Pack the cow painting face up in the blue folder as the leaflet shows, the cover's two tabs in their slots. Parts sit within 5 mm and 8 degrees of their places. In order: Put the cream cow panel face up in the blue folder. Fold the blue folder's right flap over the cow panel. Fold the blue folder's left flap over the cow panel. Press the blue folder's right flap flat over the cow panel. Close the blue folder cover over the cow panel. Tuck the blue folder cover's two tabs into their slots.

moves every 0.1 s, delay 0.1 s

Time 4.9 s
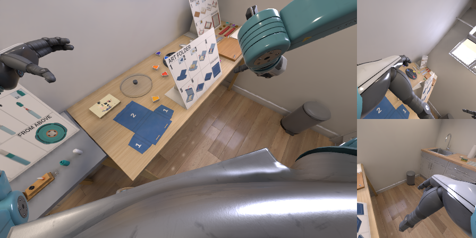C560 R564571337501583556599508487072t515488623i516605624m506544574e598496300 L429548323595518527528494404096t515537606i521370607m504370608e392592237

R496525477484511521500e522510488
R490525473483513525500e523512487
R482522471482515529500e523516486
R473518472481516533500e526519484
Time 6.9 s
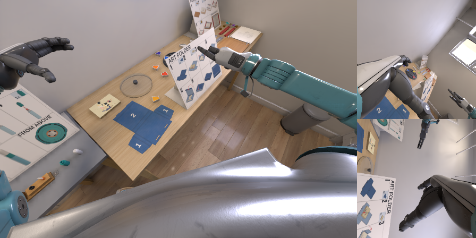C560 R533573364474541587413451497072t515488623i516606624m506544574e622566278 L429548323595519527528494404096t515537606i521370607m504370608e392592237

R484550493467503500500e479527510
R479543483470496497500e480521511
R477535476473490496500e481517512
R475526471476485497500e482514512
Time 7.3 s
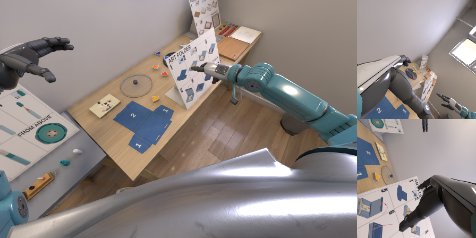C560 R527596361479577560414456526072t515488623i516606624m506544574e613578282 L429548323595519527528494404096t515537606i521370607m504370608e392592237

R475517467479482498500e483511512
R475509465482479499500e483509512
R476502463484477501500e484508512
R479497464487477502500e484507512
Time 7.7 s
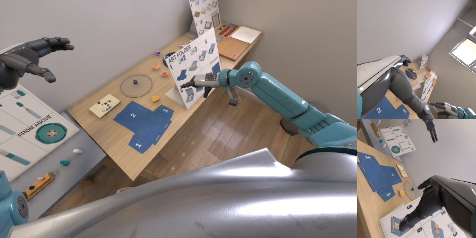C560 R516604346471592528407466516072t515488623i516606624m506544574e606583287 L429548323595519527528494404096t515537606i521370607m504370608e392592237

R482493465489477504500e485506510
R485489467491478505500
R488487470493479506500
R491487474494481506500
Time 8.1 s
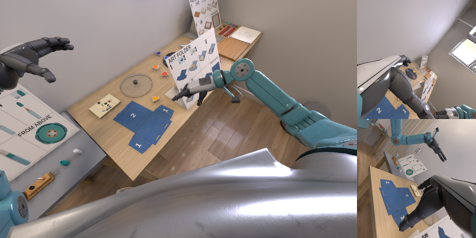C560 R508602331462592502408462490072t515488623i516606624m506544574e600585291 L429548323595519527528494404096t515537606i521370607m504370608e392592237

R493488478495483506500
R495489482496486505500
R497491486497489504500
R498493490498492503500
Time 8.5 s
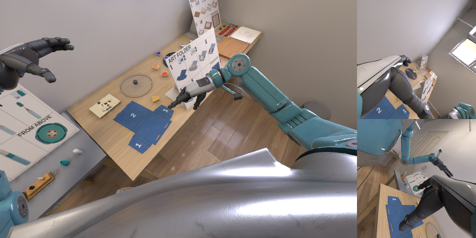C560 R505596320456588485416453471072t515488623i516606624m506544574e596587293 L429548323595519527528494404096t515537606i521370607m504370608e392592237

R499495493499495502500
hold
R500499499500499500500
hold
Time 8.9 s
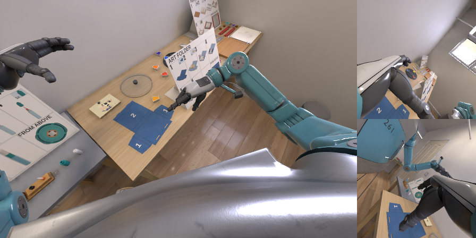C560 R504594317454587480421450465072t515488623i516606624m506544574e594587294 L429548323595518527528494404096t515537606i521370607m504370608e392592237

hold
R500502501 L500501500
R500507501e499508500 L500507501e493503496
R499515500e498519500 L500516501e488508493
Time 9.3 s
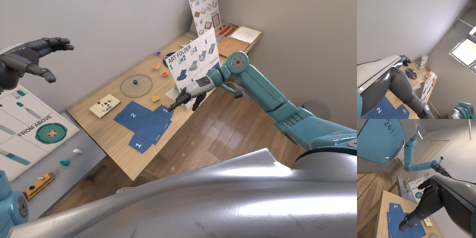C560 R504594317455587480421450465072t515488623i516606624m506544574e594587295 L429548323595519527528494404096t515537606i521370607m504370608e392592237

R499523500e497527499 L500524501e487514492
R500527501e497529498 L499527501e489516491
R500525501e498527499 L500525500e490516493
R500522500e499525501 L500522499e490516495
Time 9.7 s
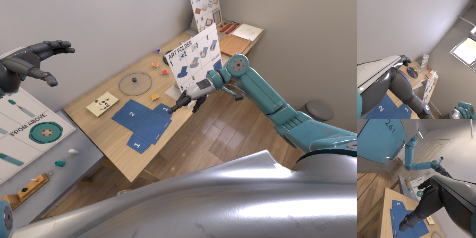C560 R504596315455587480421450465072t515488623i516606624m506544574e594589292 L430549321595519527528494404096t515537606i521370607m504370608e388589231

R500520499e500524502 L500520499e489515496
R500517499e501523503 L500517499e488512497
Re500516503 Le488505498
hold
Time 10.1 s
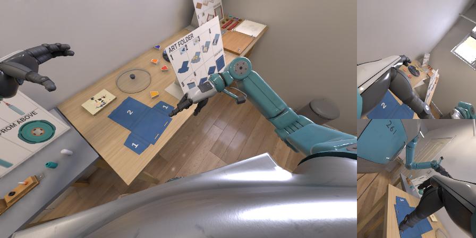C560 R505595312455587480421450465072t515488623i516606624m506544574e594590289 L431549318595519527528493404096t515537606i521370607m504370608e385586226

hold
hold
L500501500
hold
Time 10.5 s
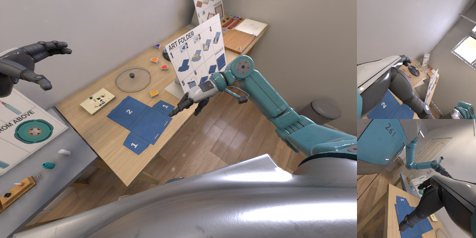C560 R505593311455587480421450465072t515488623i516606624m506544574e594590289 L431547317595519527528494404096t515537606i521370607m504370608e383585225

L501504499500500501500t500496503i500504503m500504503
L505514497499500505500t500490508i500509508m500509508
L509525494498500510500t500488509i500511509m500511509
L512536491498499515500t500490507i500512509m500511509
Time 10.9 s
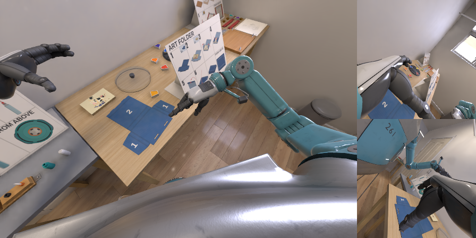C560 R505593311455587480421450465072t515488623i516606624m506544574e594590289 L432550316594521527529494404096t515533610i521374610m504374611e383585224

L515544489497499517500t500493504i500513508m500512508
L516546488497499518500t500495503i500512508m500512508
L516546488497499518500t500496502i500511506m500512505
L516546488497499518500t500496503i500512504m500513503
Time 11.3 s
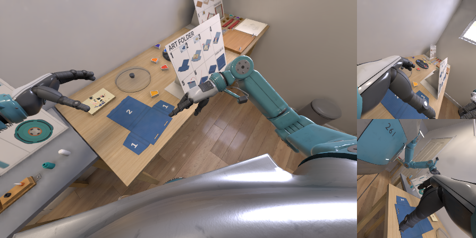C560 R505593311455587480421450465072t515488623i516606624m506544574e594590289 L437567312586543527531497405096t515522617i521389621m504388623e383586217

L517547489497500519500t500495504i500512502m500512501
L517547489497500519500t500493504i500507500m500505500
L517546489497499518500t500491504m500503500
L517546488497499518500t500488503
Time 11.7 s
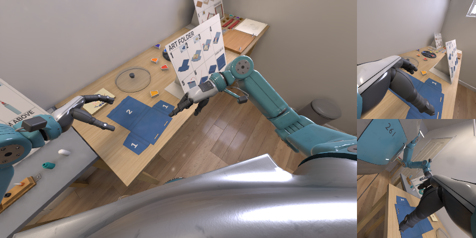C560 R505593311455587480421450465072t515488623i516606624m506544574e594590289 L443588307571565525532502405096t515516622i521404625m504402625e387589213

L517547489497499518500t500495502i500503501m500502500
L515548490497499517500i500500501m500501500
L513547492497499515500t500497500
L508542495498500510500i500499500
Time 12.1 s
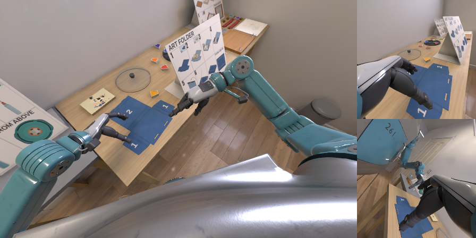C560 R505593311455587480421450465072t515488623i516606624m506544574e594590289 L450608303552582523532506406088t515507625i521405626m504404625e395597210

L504535497t500497500
L501526499t500492502i500505501m500503500
L500517500t500501500i500499500m500500499
L500508500t500497500i500501500m500501500
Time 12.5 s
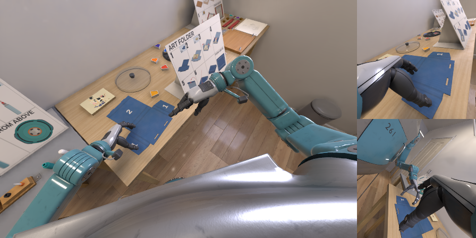C560 R505593311455587480421450465072t515488623i516606624m506544574e595590289 L452623301545587522532507405083t515502625i521405626m504404625e401600206

Lt500489500i500506500m500503500
Lt501479501i500513501m500507501
Lt500504499i500497499m500498500
hold
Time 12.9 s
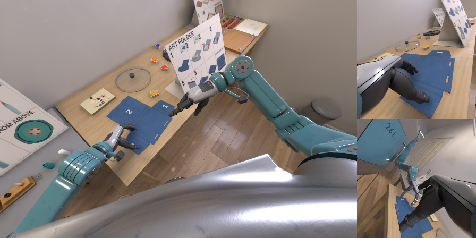C560 R505594311455587480421450465072t515488623i516606624m506544574e594590289 L452625301545587522532507405066t515491626i521412626m504408625e401600205

L499504500
L499509499t500506499
L499511499499500500500
L500509500
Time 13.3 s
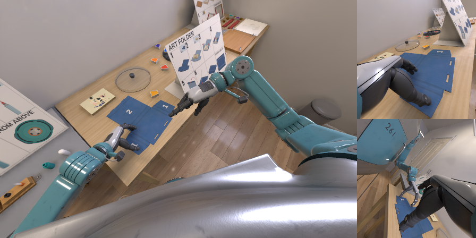C560 R505594311455587480421450465072t515488623i516606624m506544574e594590289 L451627301545587522532507405082t515501625i521404625m504404625e401600204

L500506500
L500506500
L499506499500501500500
L498505499500502501500
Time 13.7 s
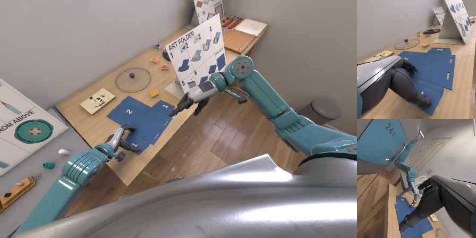C560 R505594311455587480421450465072t515488623i516606624m506544574e594590289 L451629301545587521531506405084t516503624i521404625m504404625e401600204

L496505499500505501500t498500500
L493505498500508500500t496500500
L489505497500511500500t495500500
L487505497500513501500t494500500m498500501
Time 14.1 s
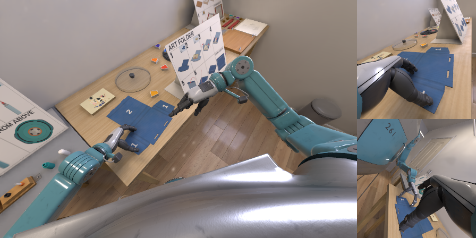C560 R505594311455587480421450465072t515488623i516606624m506544574e594590289 L450629300547586518525507403083t519503624i521404625m505404625e397597205

L486505498499514501500t492500500
L487505498499514501500
L488504498499513501500m497501501
L489505499499512500500
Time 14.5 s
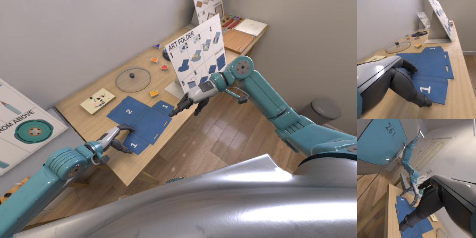C560 R505594311455587480421450465072t515488623i516606624m506544574e594590289 L446629299549586510506508400085t515503625i521404625m506403625e386587208

L490505499499510500500t497499499m497502500
L492505499499507501500m496502500
Lm496503500
hold
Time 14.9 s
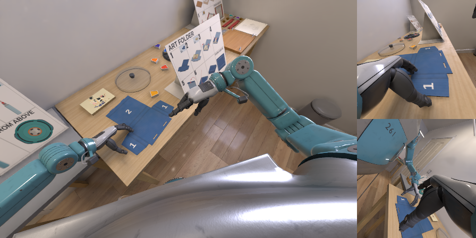C560 R505594311455587480421450465072t515488623i516606624m506544574e594590289 L443629299550586503491508401084t515502624i521404625m505402625e380580212

L498505499498500500500
Lm497504500
hold
R498501502500501499500t500504501i500497501 L498504499497500501500
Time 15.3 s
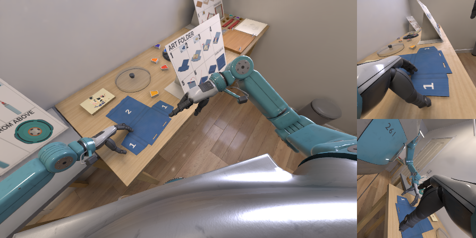C560 R505594311455587480421450465072t515488623i516606624m506544574e594590289 L442629299551586502490508401084t514503624i521404625m504403625e379580212

R494504506500504496500t500509501i500491501 L498503499495500501500t498499501m497504501
R488507512500507493500t500511501i500489501 L498502500493500501500t500500501
R483510517500511489500t500512500i500488499 L498501500491499501500t502500500
R479512520500513486500t500511495i500487490 L498501500491499501500t503500500m497505501
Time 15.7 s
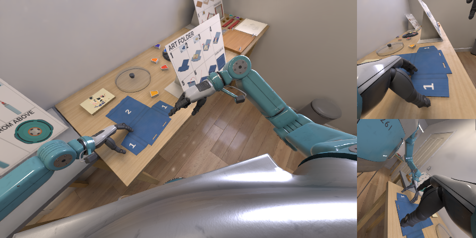C560 R503595314458589482416455469059t515496624i516596625m506544574e593590291 L442629299550587499490505401084t512502624i521404625m504403625e379580213

R478513521500514486500t500512488i500486484 L499501500491500501500
R478513521501514486500t500512484i500489485 L499502499493500501500
R478512522501514486500t501509487i500497493
R478512522501514485500i500497497 L499504498
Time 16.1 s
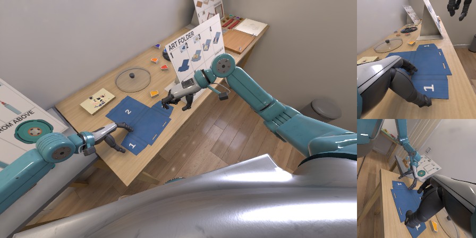C560 R495601322474596488405473487034t516512614i516578610m506544574e585588298 L442627300549586491490496401083t515502624i521404625m504403626e379580217

R477513521500514485500t499500500i500501500 L499504498497500500500m498505500
R477513521500514486500t500505499i501494498m500500498
R478514522501514486500t500502499i500498500m500500501 Lm498505500
R478513522501514486500m500500501
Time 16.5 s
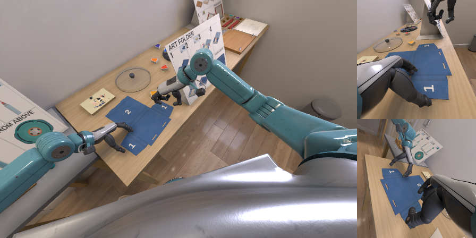C560 R487606331493599491400494506028t516517608i516576608m506544574e573585306 L442627300550586490490495401083t515502624i521404625m504404625e379580217

R478513522501514486500i500501500m500500501
R478514522501514486500 L499504498
R477516522501513486500
R477520521500512487500
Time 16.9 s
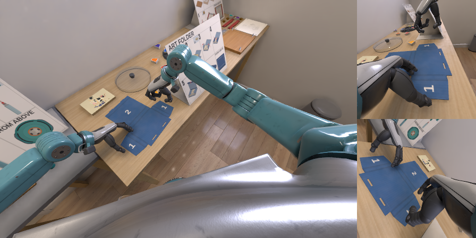C560 R478612341512599491405514526026t516519607i516575608m506544574e558581311 L442627300550586490490495401083t515502624i521404625m504404625e379580217

R479528518500508491500
R483533513501505495500
R488531508
R492525505 Lm499503501
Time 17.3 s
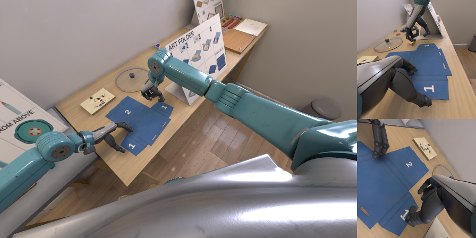C560 R470623348525596488412528538026t516519607i516575607m506544574e542577312 L442627300550586490490495401083t515502624i521404625m504405625e379580217

R496520502
R499516501
R500512499
R502509498
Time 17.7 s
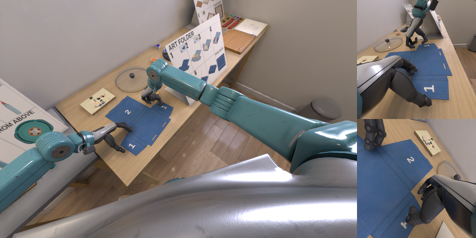C560 R468631350525596489412528539026t516519607i516575607m506544574e539579310 L442627300550586490490495401083t515502624i521404625m504404625e379580217

R504505497
R507503496 Lm498502500
R509503494499501500500
R511503493499502499500i500501501
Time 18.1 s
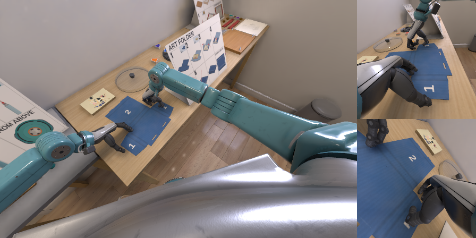C560 R469633349524596489412527539026t516519607i516575607m506544574e541581309 L442627300550586490490495401083t515502624i521404625m504404625e379580217

R513502490499504499500
R516503488500506499500
R518503485500507499500
R519503483499507499500
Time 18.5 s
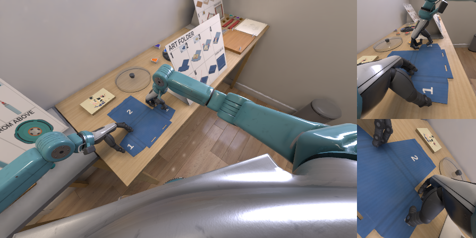C560 R474633345523597488414526543026t516519607i516576607m506544574e547584308 L442627300550586490490495401082t515502624i521404625m504405625e379580217

R519503483499507499500 Lm499500501
R517503484499506499500
R513503487499505499500i500499501 Lm499498501
R510503490
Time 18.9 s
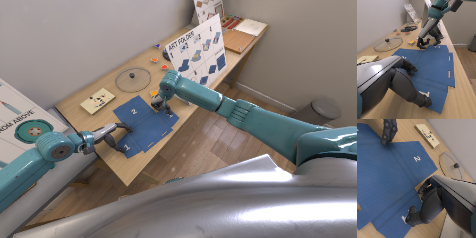C560 R481633338522597486418526552026t516519607i516576607m506544574e556589305 L442627300550586490490494401082t515502624i521404625m504407625e379580217

R506503495499502498500 Lm498497501
hold
R502503499 Lm498496501
hold
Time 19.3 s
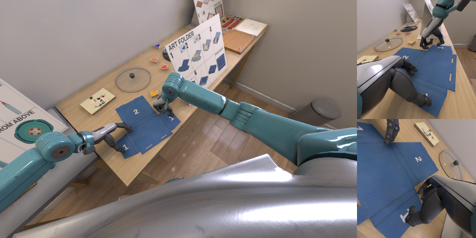C560 R483633336522597486420526554026t516519607i516575607m506544574e558590304 L442627300550586490490494401082t515502624i521404625m504407625e379580217

Rt500499500i500501501 Lm498495501
R501494500499499500500t499493505i498507506 L500495500t500506500i500494500m498488500
R500481502t499492507i499507507 L499481501498499501500t500511498i500489498m498480498
R502475502500495504500i499508507 L490475511498494503500t500515495i500485495m500478494
R505481499500489509500i500502502 L479480523498488506500t500516493i500484492m501486493
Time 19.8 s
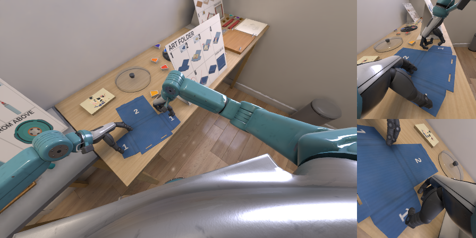C560 R483630336522596485420526553034t516513611i515581613m506544574e559589305 L442624299549586489491493401096t515508624i521398625m502395626e378579218

R508489498500486512500 L472488531497484508500t500513493i500488493m502493494
R508492498501485513500 L470493534497483509500t499507495e503501523
R508493498501485513500i500499499 L470495535497483510500
R509493498501485512500 L470495535498483510500t500501499
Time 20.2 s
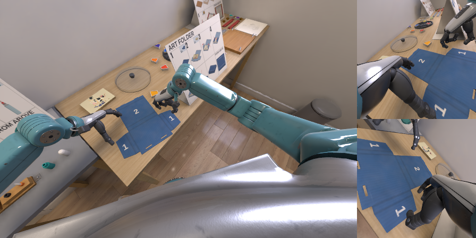C560 R485624335509599489408513538038t515511614i515583615m506544574e567589304 L431618311542591495512489401096t515524617i521382617m504381618e379578225

R509493498500485512500 L470495535498483510500
R508493499500486513500 L469496534498483510500
R508494499501486513500 L469496534497483510500
R508494499501485513500 L470496535497483510500
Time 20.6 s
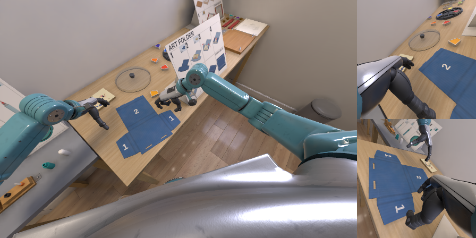C560 R488620335493599491402495517038t515511614i515582614m506544574e575589302 L418616326529596501537489408096t515525616i521382616m504381618e382580237

R508494498501485513500 L470495535498483510500
R508494499501485512500 L470495535498482510500
R508494498501485512500 L470496535498482510500
R508494499500485513500 L470496536498483510500
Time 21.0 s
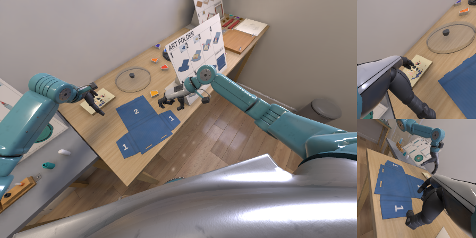C560 R491618334477597489403477496038t515511614i515582614m506544574e580589300 L405614340516599502560492420096t515525616i521382616m504381618e388578251

R509494499500485513500 L471502535498484510500
R508494499501485512500 L472509533498484509500
R507495499501487511500 L480521524499489507500
R505495499501489510500 L490530512500495504500e515500512
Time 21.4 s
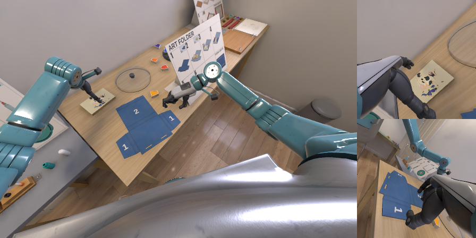C560 R494615333463591484412460475038t515511614i515582614m506544574e580590299 L392615355503600501578498438096t515525616i521382616m504381618e398574266

R504497499500492507500 L497531503
R503498500500494505500 L499524500
R502499500 L500515499500500501500
R500499500500498501500
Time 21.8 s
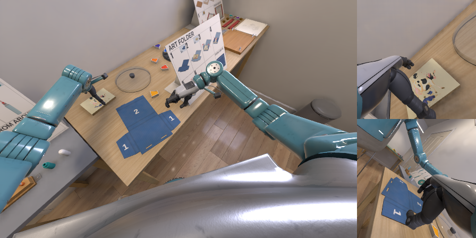C560 R495613333454587479421450465038t515511614i515582614m506544574e578590300 L389626358500600500581500441096t515525616i521382616m504381618e403575270

hold
hold
L500501500
L500502500
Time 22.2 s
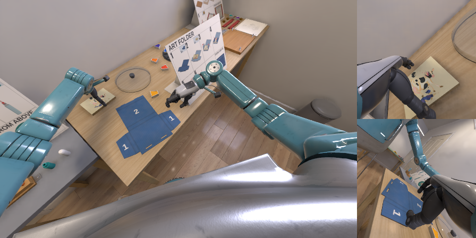C560 R495613333454586478422449463038t515511614i515582614m506544574e578590300 L389628358499600500581501441096t515525616i521382616m504381618e403575270

L500505500
L500508500
L500508500
L500506500
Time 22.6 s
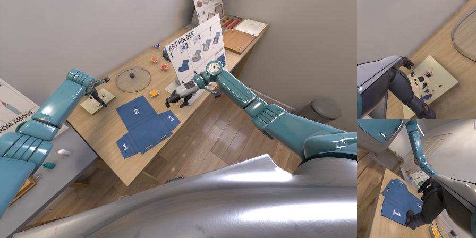C560 R495613333454586478422449463038t515511614i515582614m506544574e578590300 L389630358499600500581501441096t515525616i521382616m504381618e404576270

L500503500
hold
hold
Lt500498502i500504503m500505503
Lt500491506i500509506m500510506
